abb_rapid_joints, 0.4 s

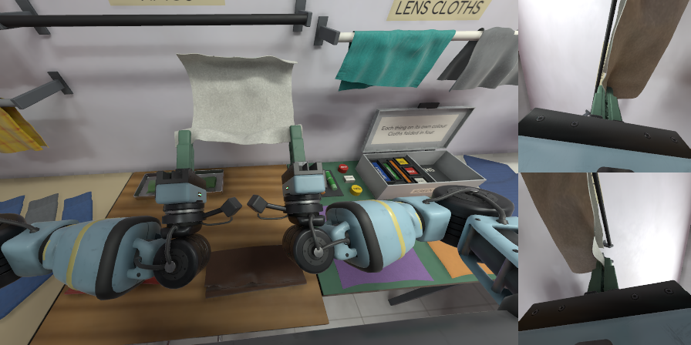R joints 94 33 -95 132 -60 -99 -6, 483 -102 1126, 83 -2 56, -56 1 83, 2. L joints 96 34 -96 133 -59 -99 -5, 482 105 1127, 83 0 55, 55 1 -83, 2. Torso joints 407. Base. Head -5 45. Camera 194 -7 1314, 70 -6 -71, -9 -100 0
T_ROB_R: MoveAbsJ [94.0,32.5,-94.6,131.6,-59.7,-98.8,-6.3], vmax, fine, tool0;
T_ROB_R: g_MoveTo 1.9;
T_ROB_L: MoveAbsJ [95.5,33.8,-96.1,132.7,-58.9,-98.9,-5.4], vmax, fine, tool0;
T_ROB_L: g_MoveTo 2.0;
Set_torso [406.7];
Set_base [0.0,0.0,0.0];
Set_head [-4.9,45.1];

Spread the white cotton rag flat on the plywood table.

T_ROB_R: MoveAbsJ [88.9,32.6,-91.0,135.5,-61.0,-98.0,-11.3], vmax, fine, tool0;
T_ROB_R: g_MoveTo 0.8;
T_ROB_L: MoveAbsJ [90.8,33.2,-92.7,136.5,-60.0,-98.6,-11.0], vmax, fine, tool0;
T_ROB_L: g_MoveTo 0.0;
Set_base [0.1,0.0,0.0];
